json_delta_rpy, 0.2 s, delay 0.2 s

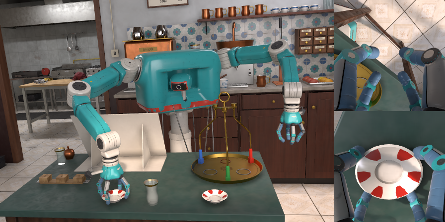R 449 -473 19, 0 0 -100, -80 61 0, 85, tips 0 -51 123, 49 0 123, 0 47 123, -47 0 123. L 543 281 131, -2 -1 -100, 49 87 -2, 42, tips 0 28 123, 28 0 123, 0 -28 123, -28 0 123. Base. Camera 1558 -651 575, -91 34 -22, 36 93 -7

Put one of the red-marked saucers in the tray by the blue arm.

{"right": {"position": {"x": 0.6, "y": -0.4, "z": 15.6}, "grip": 0.64}}
